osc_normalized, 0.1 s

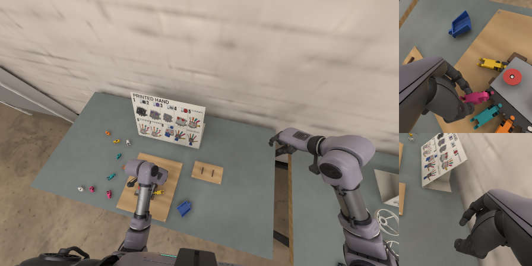R 420 -302 299, 0 0 -100, 71 70 0, 13, tips 15 27 124, 22 66 125, 5 44 74, -11 40 66, -27 38 59. L 259 242 48, 18 26 -95, 34 89 30, 4, tips 14 -33 124, 22 -60 125, 5 -45 63, -12 -43 56, -28 -40 51. Base. Camera 218 6 843, 39 4 -92, 11 -99 0

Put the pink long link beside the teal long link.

[0.000, 0.000, 0.000, 0.000, 0.000, 0.000, 0.72, 0.000, 0.000, 0.000, 0.000, 0.000, 0.000, 0.000, 0.000, 0.000, 0.000, 0.000, 0.000, 0.000, 0.000, 0.000, 0.005, 0.001, -0.014, -0.015, 0.012, 0.041, 1.00, 0.000, 0.000, 0.000, 0.000, 0.000, 0.000, 0.000, 0.000, 0.000, 0.000, 0.000, 0.000, 0.000, 0.000, 0.000, 0.000, 0.000, 0.000]
